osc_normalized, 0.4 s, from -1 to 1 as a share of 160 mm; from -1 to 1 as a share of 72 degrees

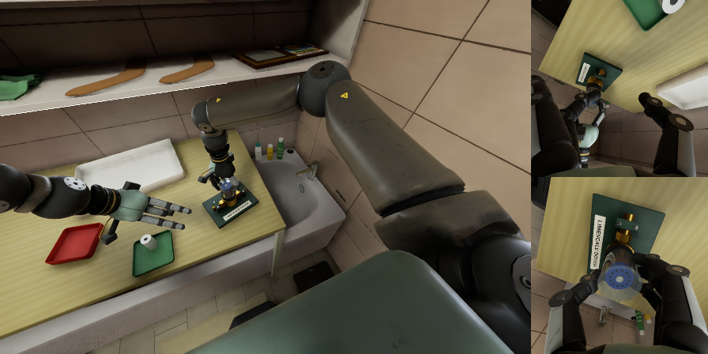R 586 -56 123, 0 1 -100, 82 57 0, 48, tips 0 -33 145, 23 25 146, 0 33 147, -23 23 146. L 517 155 202, 34 -36 -87, 72 70 -1, 56, tips 0 38 145, 23 -101 130, 0 -35 146, -23 -101 130. Base. Camera 128 -29 664, 62 -26 -75, -38 -92 0

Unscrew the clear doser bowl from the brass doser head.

[-0.007, -0.001, -0.002, -0.003, -0.006, 0.662, 0.49, 0.000, -0.008, 0.001, 0.000, 0.008, -0.004, 0.000, 0.006, 0.000, 0.000, 0.000, 0.000, 0.000, 0.000, 0.000, 0.000, 0.000, 0.000, 0.11, 0.000, 0.000, 0.000, 0.000, 0.000, 0.000, 0.000, 0.000, 0.000, 0.000, 0.000, 0.000, 0.000, 0.000, 0.000]
